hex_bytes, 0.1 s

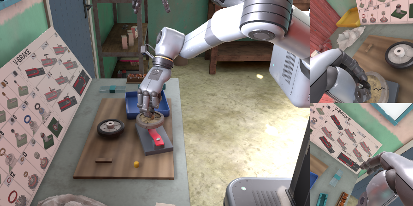R -15 249 1146, 0 100 0, -100 0 3, 96, tips 17 -13 122, 29 106 123, 6 107 125, -18 107 121. L -25 482 807, -1 100 0, 46 0 89, 17, tips 18 -29 123, 25 -61 124, 6 -63 125, -14 -43 56. Camera 581, -1 49 87, 100 1 0

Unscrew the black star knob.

7FF8008008008008000008008008008008008008008008008008008007FD8017FA7F980258FFA7800800800800800800800800800800800800
